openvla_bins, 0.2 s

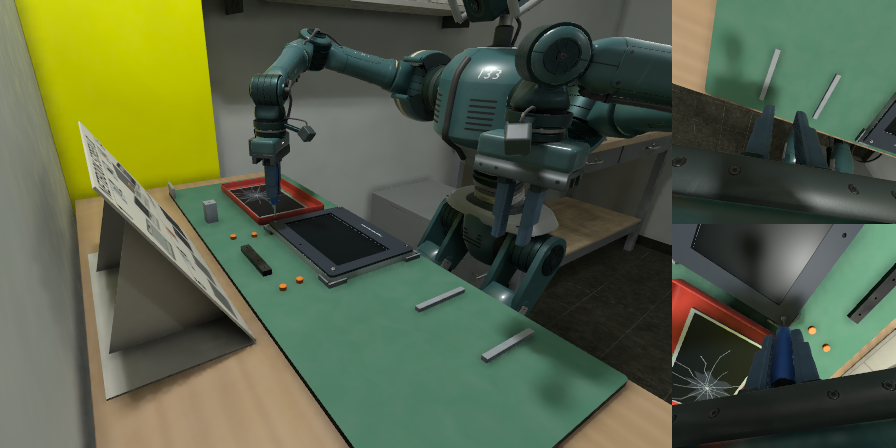R -136 -73 849, -2 91 41, -17 40 -90, 17. L 227 9 501, -2 91 41, -65 -32 68, 22. Base. Camera 392, 2 -91 -41

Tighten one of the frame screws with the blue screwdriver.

128 128 128 127 203 160 1 128 128 128 128 128 128 50 128 128 128
